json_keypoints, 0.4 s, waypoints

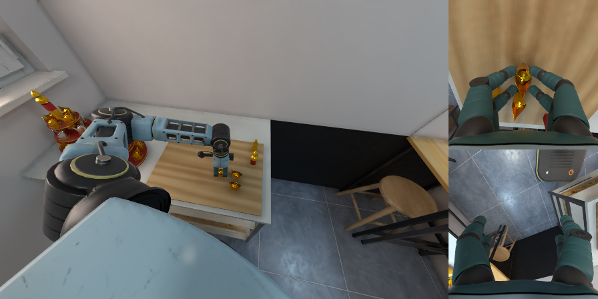R 300 -368 1061, 0 0 -100, 0 100 0, 112, tips 19 -66 131, 19 66 131, -19 66 131, -19 -66 131. L 381 254 809, 0 0 -100, 85 53 0, 19, tips 19 17 131, 19 -18 131, -19 -17 131, -19 18 131. Base. Head 36 52. Camera 113 44 1396, 50 36 -79, 59 -81 0
{"right": {"points": [299.1, -368.7, 1181.5, 299.6, -434.1, 1061.2, 299.6, -302.4, 1061.7], "thumb": [18.6, -65.9, 131.1], "index": [18.6, 65.8, 131.2], "middle": [-18.6, 65.8, 131.2], "ring": [-18.6, -65.8, 131.2]}, "left": {"points": [381.3, 253.6, 928.7, 397.7, 264.3, 808.7, 364.9, 243.8, 808.7], "thumb": [18.9, 16.7, 131.0], "index": [18.6, -18.1, 130.8], "middle": [-18.6, -17.5, 131.1], "ring": [-18.6, 17.8, 130.9]}, "base": [0.0, 0.0, 0.000], "head": [0.627, 0.907]}

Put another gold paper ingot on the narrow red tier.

{"right": {"points": [299.2, -368.7, 1181.4, 299.7, -434.1, 1061.2, 299.7, -302.4, 1061.6], "thumb": [18.6, -65.8, 131.2], "index": [18.6, 65.7, 131.2], "middle": [-18.6, 65.7, 131.2], "ring": [-18.6, -65.7, 131.2]}, "left": {"points": [380.6, 255.0, 915.3, 395.1, 264.1, 795.4, 367.0, 246.8, 795.2], "thumb": [18.9, 15.2, 131.0], "index": [18.6, -14.9, 129.8], "middle": [-18.6, -14.1, 130.0], "ring": [-18.6, 14.7, 129.8]}, "head": [0.626, 0.908]}
